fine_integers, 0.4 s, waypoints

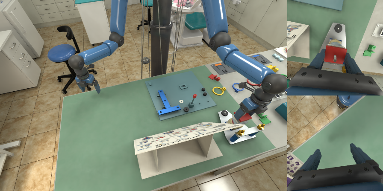R 492 -397 86, 0 0 -100, 0 100 0, 94. L 591 466 134, 0 0 -100, -40 92 0, 61. Base. Camera 1016 54 761, -61 -13 -79, -15 99 -4
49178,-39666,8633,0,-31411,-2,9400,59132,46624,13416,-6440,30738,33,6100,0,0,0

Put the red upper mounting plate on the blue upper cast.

49176,-39663,8641,0,-31413,0,9400,59184,46640,12699,-6443,30746,25,5503,14,-11,-2
